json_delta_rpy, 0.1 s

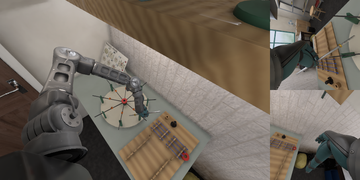R 361 -49 1300, 0 0 -100, 100 0 0, 96, tips 15 -12 123, 21 106 124, 4 106 125, -13 107 122. L 392 347 987, 55 -32 -77, 61 79 11, 3, tips 15 -38 125, 24 -57 126, 6 -56 126, -10 -42 56. Base. Camera 190 70 1640, 25 58 -78, 92 -40 0

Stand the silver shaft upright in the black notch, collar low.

{"left": {"position": {"x": -4.4, "y": 25.7, "z": 7.8}, "rotation": {"roll": -1.6, "pitch": -3.8, "yaw": 3.6}, "grip": 0.00}}
